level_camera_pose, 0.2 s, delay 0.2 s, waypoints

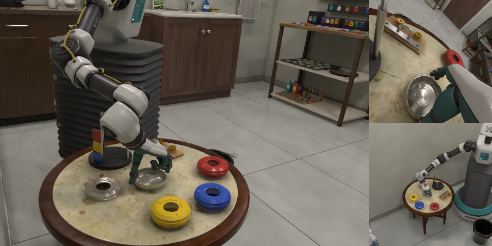R -70 495 803, 1 100 1, 76 -1 65, 96, tips 15 -13 123, 24 106 124, 6 106 125, -10 41 66, -21 39 60. Base. Camera 1030, 2 38 93, 100 -6 0
R483624451501600501576499565096t500500500i500500500m500500500r500500500l500500500 B500500500

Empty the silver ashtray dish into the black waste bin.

R483626451501600501576499565096i500501500r500500499 B500500499
